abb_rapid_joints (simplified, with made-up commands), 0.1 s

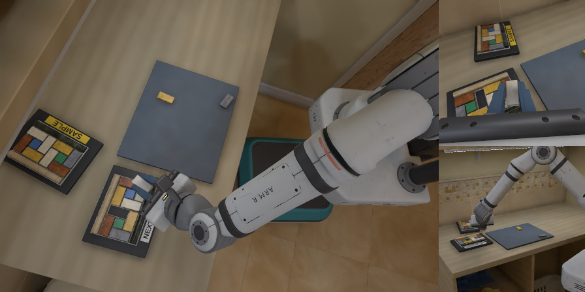R joints -33 39 102 -76 48 -53, 660 194 96, 63 -45 -63, -58 -82 1, 20. Torso joints 499. Camera 592 313 733, -16 -32 -94, -99 1 16
MoveAbsJ [-32.7,38.9,101.6,-76.4,48.3,-52.8], v10, fine, tool0;
g_MoveTo 20.0;
Set_torso [499.4];

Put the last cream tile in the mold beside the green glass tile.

MoveAbsJ [-31.8,41.7,98.5,-84.8,39.6,-55.1], v400, fine, tool0;
g_MoveTo 16.1;
